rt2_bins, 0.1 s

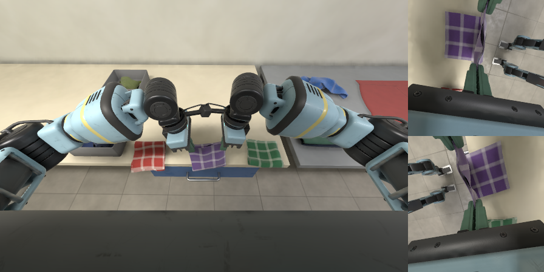R 428 -64 934, -1 14 -99, 100 1 -1, 2. L 420 43 934, 1 -24 -97, -100 -1 0, 2. Base. Head 0 54. Camera 163 0 1351, 59 0 -81, 0 -100 0

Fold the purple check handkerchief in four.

0 132 129 123 128 131 128 255 132 129 124 128 131 128 255 128 128 128 128 128
